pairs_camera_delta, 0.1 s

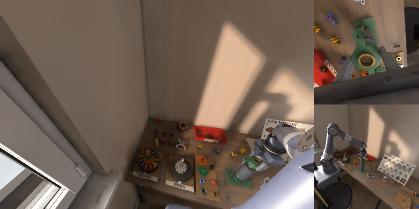R 506 296 537, 0 81 59, -23 58 -79, 58. Base. Camera 764, 0 -81 -59

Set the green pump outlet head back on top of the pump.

position x=+0 y=+3 z=+1 rotation rx=+0.1 ry=-0.1 rz=+0.0 grip=-10 | base forward=+0 left=+0 turn_left=+0.0
